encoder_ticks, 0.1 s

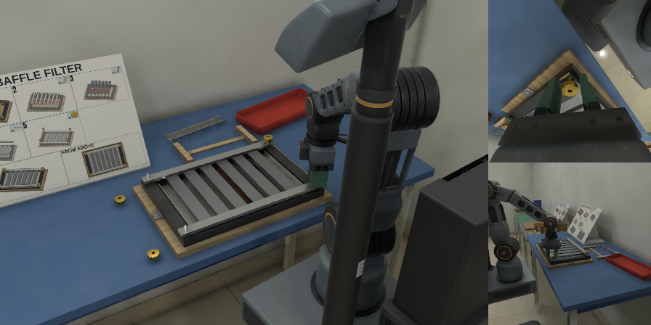R joints 24 -17 142 0 55 102, 278 -97 50, -1 1 -100, -81 58 1, 33. Torso joints 394. Base. Camera -434 637 766, 67 -49 -56, -58 -81 1
2322,1858,3663,2050,2677,3204,33,394,0,0,2048

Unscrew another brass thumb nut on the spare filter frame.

2319,1857,3662,2046,2679,3528,33,394,0,0,2048
